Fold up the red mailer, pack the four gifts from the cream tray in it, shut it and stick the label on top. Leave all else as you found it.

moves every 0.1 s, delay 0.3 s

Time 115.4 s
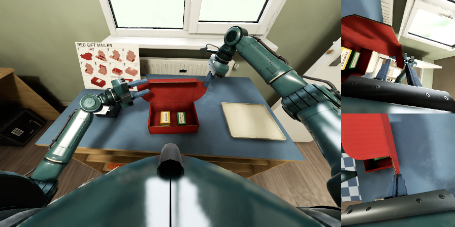C550 R544586367469595499497501600002e593552303 L476571352585506553500401511040e404598258 E500550

L488503504513526518500
L491507506522530520500
L491509507525531520500
L489510507524531521500
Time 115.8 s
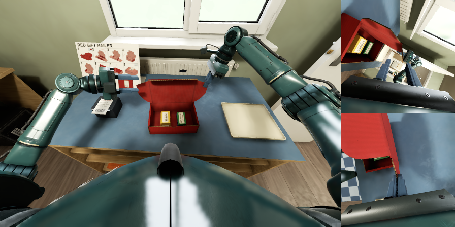C550 R544586367469595499497501600002e593552303 L467568350590527534519405523040e393586266 E500550

L489510508524531521500
L488510509525531521500
L487511509525532521500
L486511510524531521500
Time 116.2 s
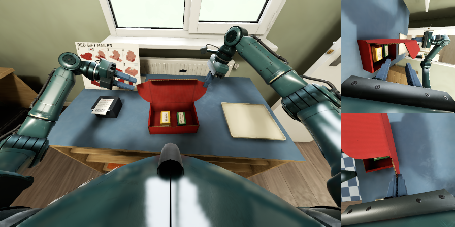C550 R544586367469595499497501600002e593552303 L462573354586551502549419467040e399574286 E500550

L486510511524531521500
L485510512525531521500
L485510514525531521500
L490511514522528519500
